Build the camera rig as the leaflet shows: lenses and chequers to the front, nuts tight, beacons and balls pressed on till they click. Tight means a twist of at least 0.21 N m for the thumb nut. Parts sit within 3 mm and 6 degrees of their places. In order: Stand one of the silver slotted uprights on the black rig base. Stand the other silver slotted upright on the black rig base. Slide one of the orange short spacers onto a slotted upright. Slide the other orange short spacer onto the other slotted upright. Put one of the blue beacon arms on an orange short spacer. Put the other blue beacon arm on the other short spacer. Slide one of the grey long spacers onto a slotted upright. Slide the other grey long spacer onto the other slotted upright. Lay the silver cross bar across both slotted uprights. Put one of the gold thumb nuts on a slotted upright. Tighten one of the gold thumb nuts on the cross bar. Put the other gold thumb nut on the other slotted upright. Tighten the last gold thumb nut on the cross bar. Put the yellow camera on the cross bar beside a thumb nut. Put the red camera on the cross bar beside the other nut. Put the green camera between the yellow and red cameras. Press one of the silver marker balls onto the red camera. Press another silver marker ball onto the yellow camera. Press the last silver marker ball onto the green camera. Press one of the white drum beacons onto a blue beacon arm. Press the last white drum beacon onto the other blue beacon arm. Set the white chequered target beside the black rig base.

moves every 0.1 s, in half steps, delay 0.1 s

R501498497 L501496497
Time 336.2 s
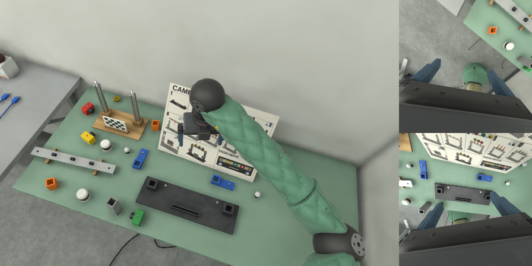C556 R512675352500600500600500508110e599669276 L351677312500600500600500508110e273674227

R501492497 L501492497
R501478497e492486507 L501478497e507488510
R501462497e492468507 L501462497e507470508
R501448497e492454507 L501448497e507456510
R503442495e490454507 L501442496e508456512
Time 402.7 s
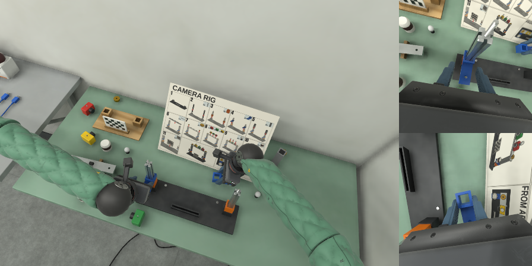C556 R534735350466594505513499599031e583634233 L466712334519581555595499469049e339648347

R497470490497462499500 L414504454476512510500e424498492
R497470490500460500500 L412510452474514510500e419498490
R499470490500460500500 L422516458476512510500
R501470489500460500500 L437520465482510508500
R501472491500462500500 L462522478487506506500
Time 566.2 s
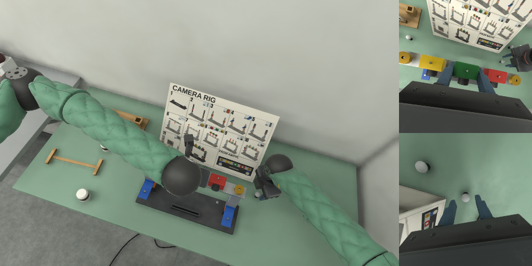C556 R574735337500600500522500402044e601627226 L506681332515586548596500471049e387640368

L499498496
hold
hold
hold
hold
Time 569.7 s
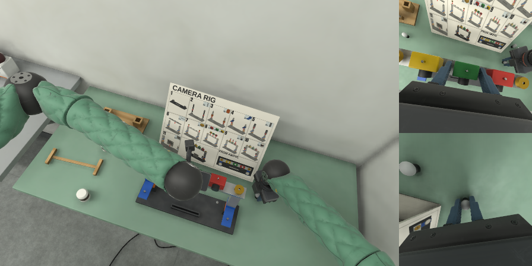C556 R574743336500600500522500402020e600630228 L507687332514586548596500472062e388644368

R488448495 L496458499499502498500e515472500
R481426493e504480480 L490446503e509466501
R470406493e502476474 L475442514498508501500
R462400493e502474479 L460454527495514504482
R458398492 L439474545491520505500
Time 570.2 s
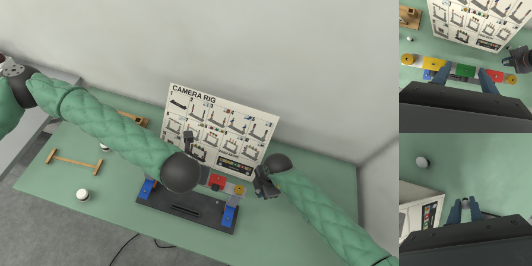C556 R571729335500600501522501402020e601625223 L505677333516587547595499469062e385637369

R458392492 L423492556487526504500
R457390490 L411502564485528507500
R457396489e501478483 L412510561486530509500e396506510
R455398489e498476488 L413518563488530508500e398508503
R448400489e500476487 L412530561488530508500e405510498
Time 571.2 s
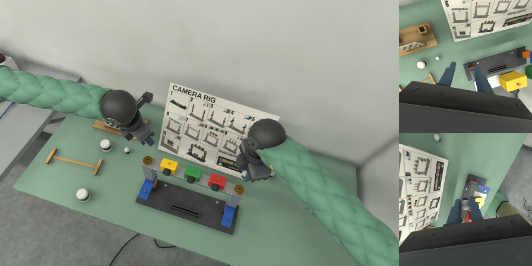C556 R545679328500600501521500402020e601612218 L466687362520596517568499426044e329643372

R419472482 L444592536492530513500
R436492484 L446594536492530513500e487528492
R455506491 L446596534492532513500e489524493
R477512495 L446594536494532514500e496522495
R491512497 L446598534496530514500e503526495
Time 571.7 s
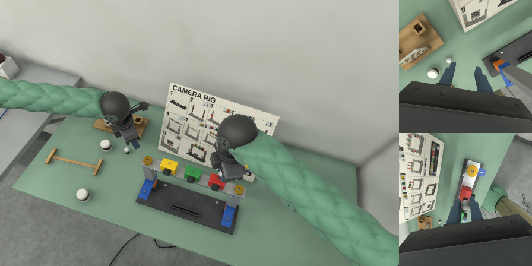C556 R527673325500600500521500402020e600609225 L453710372511599505545499411044e319650368

R497506499 L455586529497526511500
L460578525497522511500
L470564518499516509500
L482544510499508504500
L492522502
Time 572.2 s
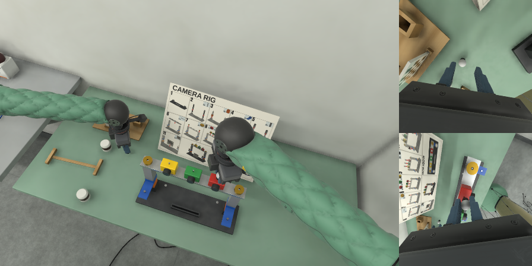C556 R526675324500600500521500402020e600609225 L442732380501600500524500403044e316657366

L496510499
hold
hold
hold
L497500499500502500500
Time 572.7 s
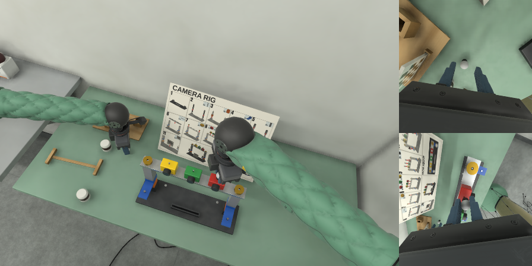C556 R526675324500600500521500402020e600609225 L441735380501600500523500403044e316658366

hold
R494498500
R490498503
hold
R494500502
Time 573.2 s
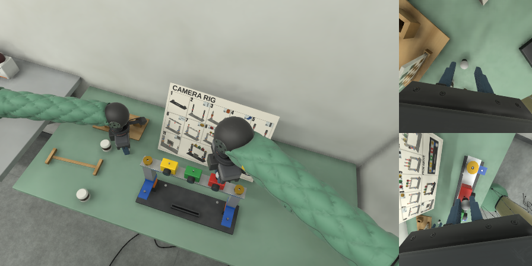C556 R526675325500600500521500402020e600609226 L441736380500600500522500402044e316658366

hold
hold
hold
R499500498497500499500
R502504499493500498500
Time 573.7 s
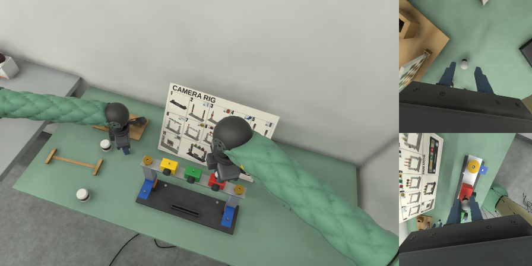C556 R525675325500600500521500402020e599609227 L441736380500600500522500402044e316658366

R503508501493500498500
R498510501496500499500
R497510497
R497512497
R497512499
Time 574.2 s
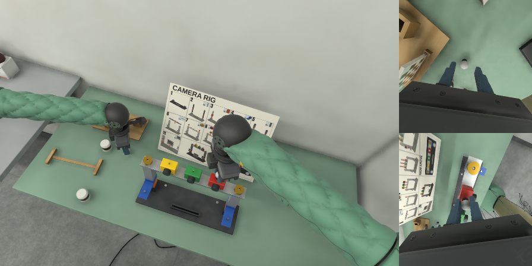C556 R526677325501600496521496402020e599609229 L441736380500600500522500403044e316658366

R497510499
R497508499
hold
R496506499
hold
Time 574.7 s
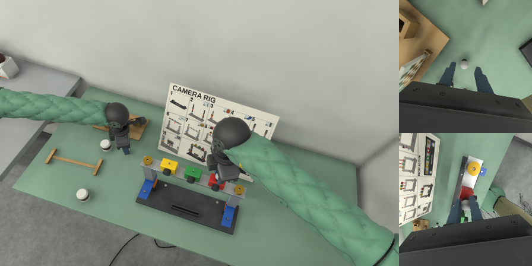C556 R526679325501600496521496402020e599610229 L441735380500600500522500402044e316658366

hold
L496508501
L496520501
L496530501
L496534501
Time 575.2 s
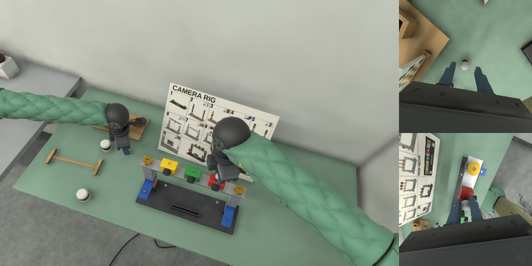C556 R526679325501600496521496402020e599610229 L441738380500600500522500402044e316659366

L498526501
L499516498
L499506498
hold
hold
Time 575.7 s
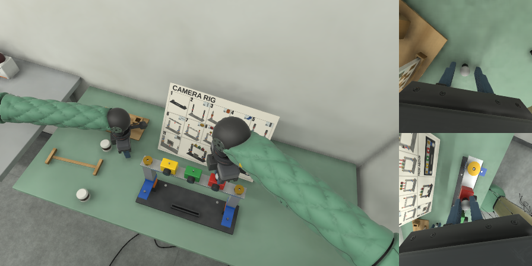C556 R526679325501600496521496402020e599610229 L441743380500600500522500402044e317662365

R497506499500500500520 L498498501501498502466
Le519494507
hold
L497500499
hold
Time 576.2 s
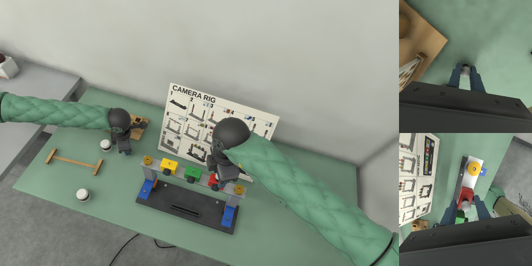C556 R526680325501600495521495402040e599610229 L441743381500600500523500403020e317661365

R495496497
R496492499e503498489 L497494499
R496484499e502492487 L499482496
R503474501501498497500 L504464492501504497500
R514470506501494497500 L512444486501506497500
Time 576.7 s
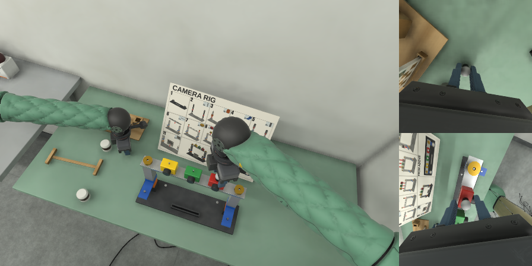C556 R526679325501600496521496402040e599609229 L441742380499600500523500403020e317661365

R534480514503488495500 L523426478500510500500
R554500525503480491500 L532416467498514501500e544458520
R569524533505474488504 L538410461498516501500
R580540540506470486500 L540406460500516500500
R584552541508468485500 L541408458500516500500
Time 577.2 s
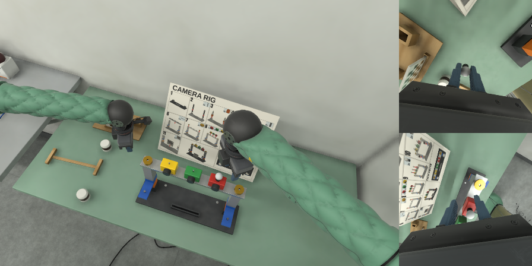C556 R537677330507600499534496406040e599609227 L447723374500600500513500401020e321652368

R584554541510466484500 L541406458500516500500
R585554543512466484500e505520482 L541406458500518500500e566452517
R583554543512466486500e505518482 L541406458500518500500
R583552543513466488500 L541410458500516500500
R582554541513466488500 L544412455500516500500
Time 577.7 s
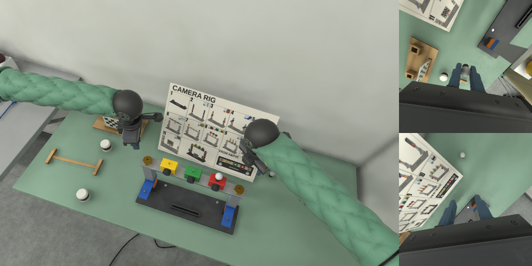C556 R559691342518598510560498420044e600613225 L459699364500600501498501400020e331641372

R580552542513468488500 L546418454500516500500
R583556543515466489500 L553424448498518501500
R576556541516466491500 L560436443498518501500
R568564537516466491500e502520493 L566444435500518500500e606466502
R554574531516466491500e501510497 L566456435500516500500e602472499
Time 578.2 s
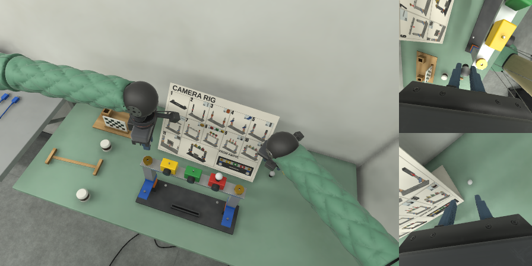C556 R581705353521594527581499441044e601620222 L472679351500600500483500401020e347631374

R540582527517466493500e502530499 L560470439499514498500e599480496
R527588519517470493500e500542500 L548488451499512498500e583496491
R516588512513474496500e501540502 L532502467
R509572508511480496500e499528509 L517510480500504500500
R504554505508488498500 L503514491
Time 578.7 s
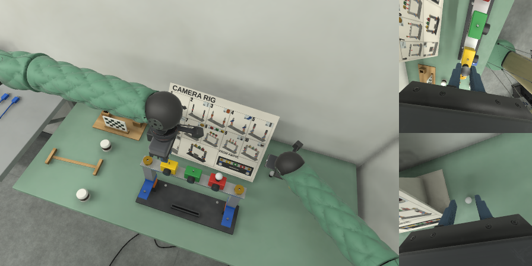C556 R591727360517588544594500465044e601626223 L487673338500600500472500404020e364627373

R499528503504494499500 L499506498
R497514499
hold
R496500499
hold
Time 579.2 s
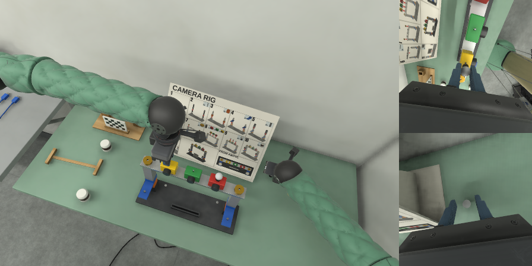C556 R592735361515587548596500471044e601629224 L488675337500600500471500404020e365629373

hold
hold
hold
R497498497
R500498494
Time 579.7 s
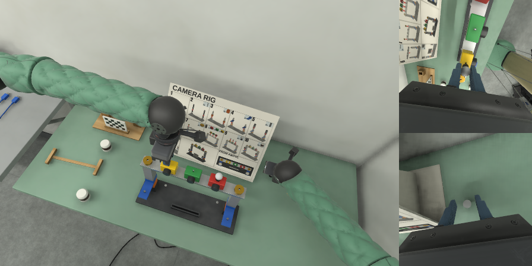C556 R592735361515587548596500471044e601629225 L488675337500600500471500404020e365629373

hold
hold
hold
hold
L499502496
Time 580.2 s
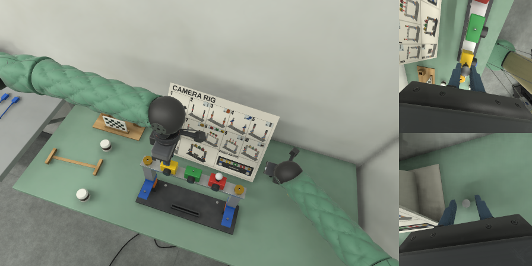C556 R592735360515587548596500471044e601629224 L488675337500600500471500404020e365629373

L503504495
L501508496
L499510498
L497510499
L497510499
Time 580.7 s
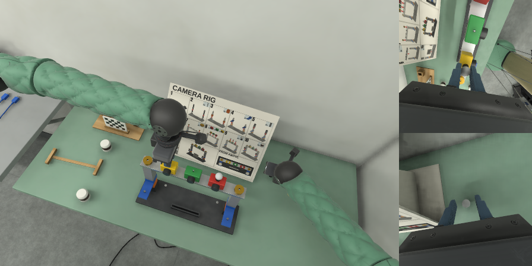C556 R592735360515587548596500471044e601629224 L488677337500600500471500404020e366630373

L496510499
L496512499
L497508499
hold
R497498499
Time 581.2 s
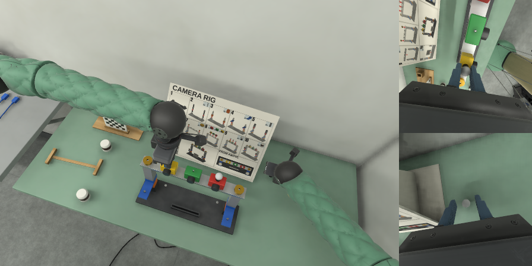C556 R592735360515587548596500471044e601629224 L488679337500600500471500404020e366631373

hold
hold
R497504499
R496514499502500499500
R494526500
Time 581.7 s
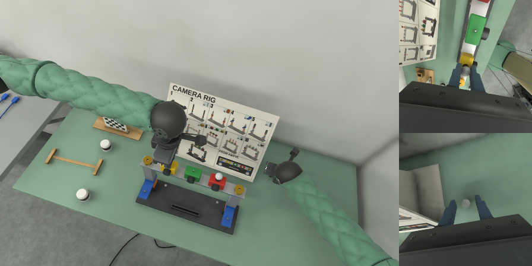C556 R592735360515587548596500471044e601629224 L488679337500600500471500404020e366631373

R496534501
R498528501
R497518499
R497506499
hold
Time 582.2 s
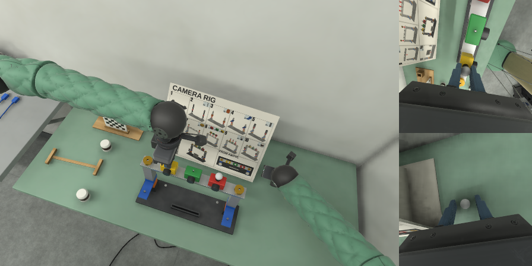C556 R592743361515586548596500471044e601632227 L488679337500600500471500404020e366631373

R497498499
R497498497500500500466 L497506497499500498520
hold
R497498499
L497502499
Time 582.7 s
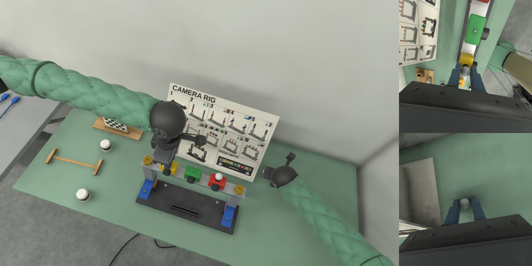C556 R592743360515586548596500471027e601632226 L488679337500600500471500404022e366632373

R497494499 L497494499
R497484497500502500500 L497484499e522488497
R495466497500504500500 L493476498e518480498
R491442497500508500500 L480466498499502498500
R488420495500512500500 L463468497499506496522
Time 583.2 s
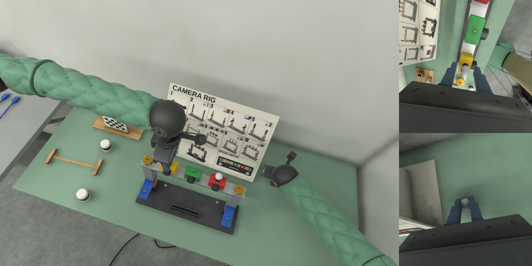C556 R592741360515586548595500470020e601630226 L488678337500600500471500404040e365629373

R481400493500518500500 L442480495498510492500
R478394490500524500500 L420502492496512489500
R470392491500526500500e500472487 L407522491496514487500
R462394487498528501500e501468489 L403536493493516485500
R451400484498528501500 L403550493494516487500
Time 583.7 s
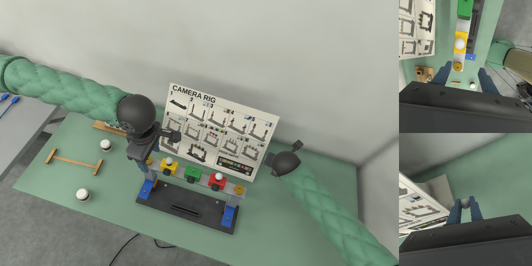C556 R588718359522586546590500456020e601625220 L475674336507600498464501407062e346632374

R441412479498526501500 L408556493492516488500
R430418476500526500500 L414560493492516488500e403550478
R420422473500528500500 L416570493491516486500e405550471
R413428471499528498500 L417572490491516486500
R411434471498528501500 L420574492492516488500
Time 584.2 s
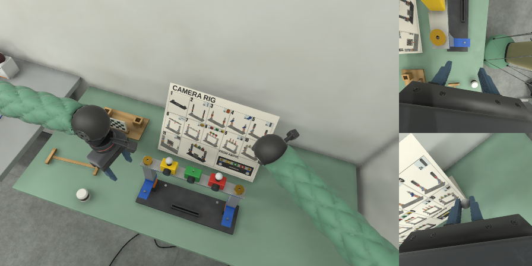C556 R572692353533586538575501433020e601618220 L450690334519598489450500414062e315646368

R407442471498528501500 L420574492492516488500
R404446469500528500500 L422574493492516488500
R397452467500526500500e490474543 L420576492490518488500
R397456465498526501500 L420574492490518488500
R395458466498528501500 L418574492490516488500
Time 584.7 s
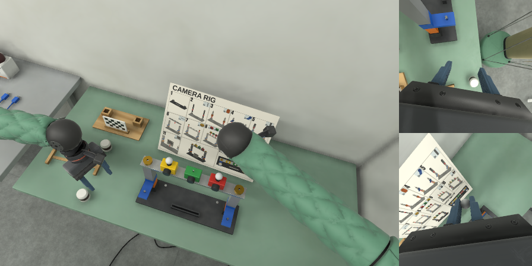C556 R549677345541586529556501417020e599612230 L430709332527594478437500422062e288657355

R395464466498528501500 L424572492490514488500
R393472467498528501500e476476570 L433570494491514490500e449514459
R396484468498528501500e473476574 L446564494494512494500
R402500470498526501500 L465550496495506497500
R416516472498522501500 L483534499497502499500
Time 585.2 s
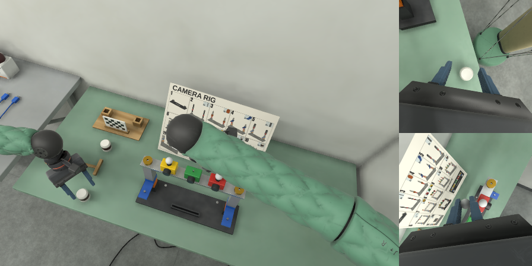C556 R525669336547586519536501407020e593604250 L413726330532589468428500431062e269662341

R435524479498516501500 L492518500
R458526488500510500500 L496506499
R479520494
R492514494
R497506497
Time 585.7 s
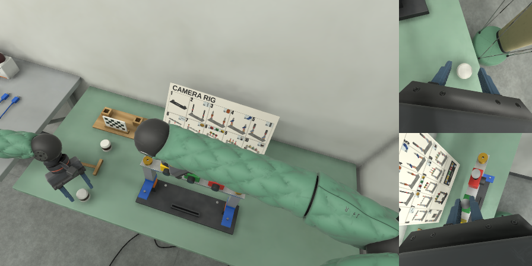C556 R509673331549586511522500402020e587605264 L410732330532588466427500432062e267664339

L497500499
R496498499
hold
hold
hold
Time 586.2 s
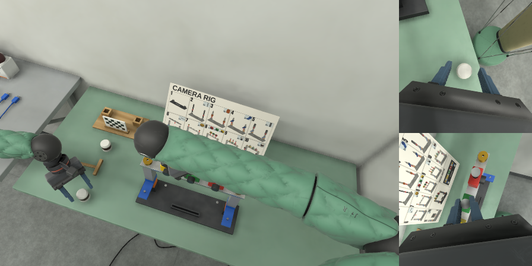C556 R508674331549586512522501402020e587606264 L410733329532588466427500432062e267664339

hold
hold
R494500502 L496500501
R495500504
hold
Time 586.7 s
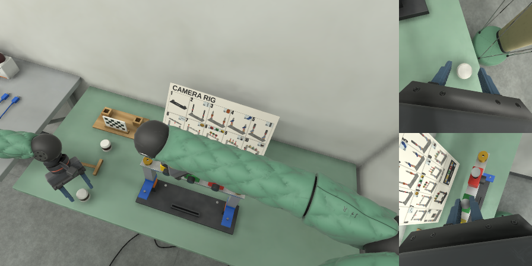C556 R508675331549586512522501402020e587606264 L410733330532588466427500432062e267664339

R497498499
L497500499
hold
R497500499
R499504498
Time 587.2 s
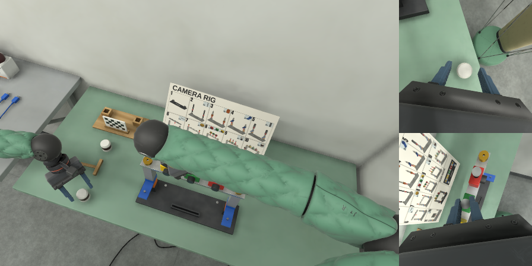C556 R508675331549586512522501402020e587606264 L409733330532588466427500432062e267664339

R499508498
R497510499
R497510499
R497510499
R497510499
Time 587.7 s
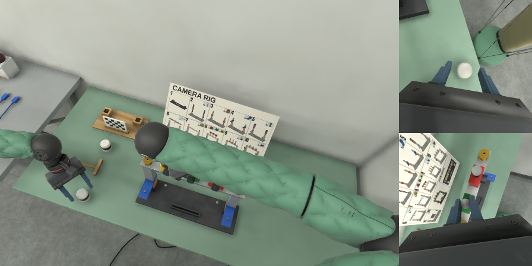C556 R508676331549586512522500402020e587607264 L409733330532588466427500432062e267664339

R496510499
R496508499
R497506499
hold
hold
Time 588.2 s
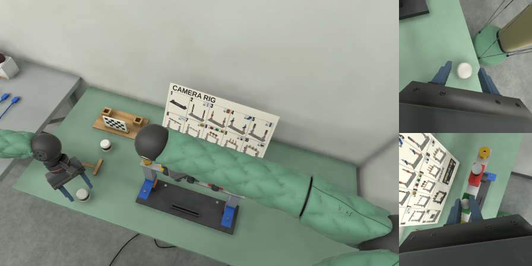C556 R508678331549586512522501402020e587608265 L409733330532588466427500432062e267664339

L497510499
L496522499500502500500
L496534499
L497538499
L497530499
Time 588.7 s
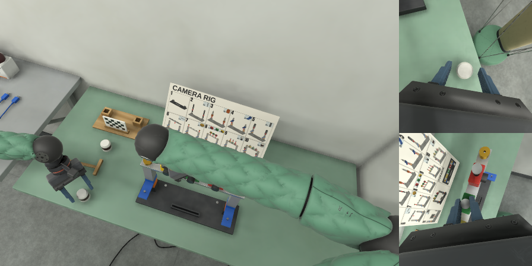C556 R508678331549586512522501402020e587608265 L409737330532588465426500432062e268665339

L498518501
L498508501
hold
hold
R497506499498500501520 L499500498499500498466
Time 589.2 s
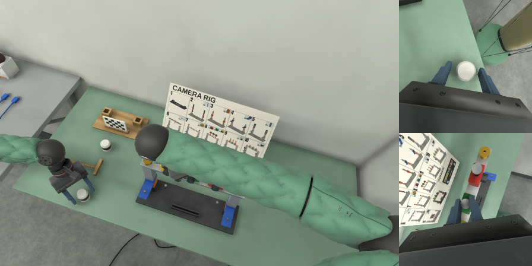C556 R508678331549586512522501402020e587608265 L409741330532588465426500432062e268667338

hold
R497504499 L497500499500500500500
hold
R495490497 L497494499
R495482497e508490485 L499484498500498500500
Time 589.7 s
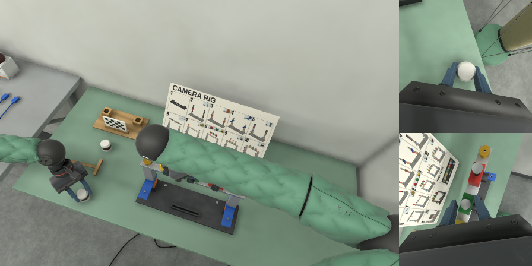C556 R508680332549587511522500402040e587608265 L409741330532588465426500432038e268668338

R494470502501500502500e505482484 L511468496500496500500
R494458508501500504500 L527452494500490500500
R486452523499500509500 L549438491500484500500
R475460541497500516500 L567432487500478500500e553496542
R464474564493500523500 L579432484499476498500e565500547
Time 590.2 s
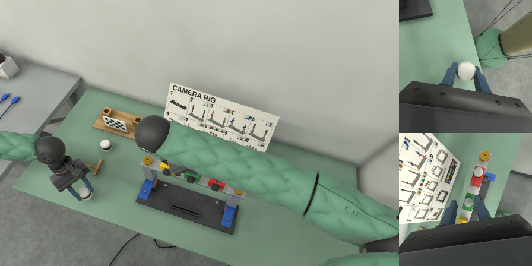C556 R507671333546588511522501402040e586604264 L415732329534588468431500427038e271666341

R455490583493500530500 L585430484499474498500e574500550
R449502591492500534500 L583432484499472498500
R445506593493500538500 L583430484502472499500
R447506590492500536500 L584430482500472500500
R451504583494500533500 L586428479500472500500
